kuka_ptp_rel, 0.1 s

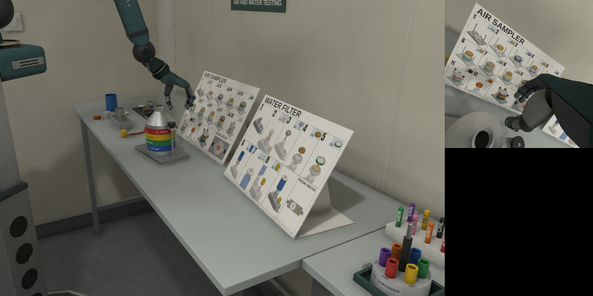R joints 45 50 113 -21 11, 459 -370 1041, 10 6 -99, 59 -81 1, 44, tips 15 17 124, 24 76 125, 6 77 125. Torso joints 902. Base. Camera -800 -1024 1412, 87 33 -36, 36 -93 0

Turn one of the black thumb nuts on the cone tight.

PTP_REL {A1 -2.06, A2 0.31, A3 -0.76, A4 0.53, A5 -2.36}
GRIP(49.7)
SET_thumb({thumb_x 0.5, thumb_y -1.1, thumb_z 0.0})
SET_index({index_x 0.0, index_y 1.1, index_z 0.0})
